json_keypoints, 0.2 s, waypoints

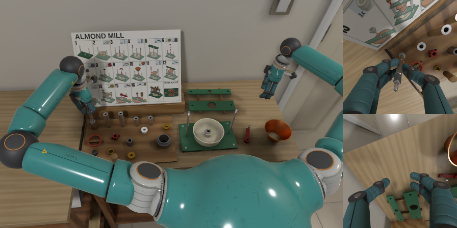R 562 -293 100, 3 11 -99, -96 27 0, 44, tips 0 -31 145, 12 30 147, -12 30 146. L 482 457 127, 9 4 -99, -64 -76 -9, 2, tips 0 12 145, 12 -9 147, -12 -6 146. Base. Camera -191 207 890, 63 -8 -77, -9 -100 2
{"right": {"points": [558.3, -306.7, 218.9, 592.5, -302.0, 99.6, 531.4, -284.6, 99.7], "thumb": [0.0, -30.8, 145.3], "index": [11.5, 29.8, 146.7], "middle": [-11.5, 29.9, 146.5]}, "left": {"points": [471.0, 452.9, 246.3, 475.2, 449.0, 126.0, 489.4, 465.9, 127.9], "thumb": [0.0, 11.7, 145.5], "index": [11.5, -9.2, 147.1], "middle": [-11.5, -5.8, 145.8]}, "base": [0.0, 0.0, 0.000]}

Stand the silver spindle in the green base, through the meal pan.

{"right": {"points": [558.2, -306.3, 219.7, 592.5, -301.7, 100.5, 531.2, -284.3, 100.6], "thumb": [0.0, -30.9, 145.2], "index": [11.5, 29.9, 146.6], "middle": [-11.5, 30.1, 146.4]}, "left": {"points": [471.2, 454.3, 266.4, 476.0, 449.7, 146.1, 488.7, 465.2, 147.7], "thumb": [0.0, 1.6, 141.0], "index": [11.5, -0.5, 143.4], "middle": [-11.5, -0.3, 143.5]}, "base": [-0.5, -0.2, 0.000]}
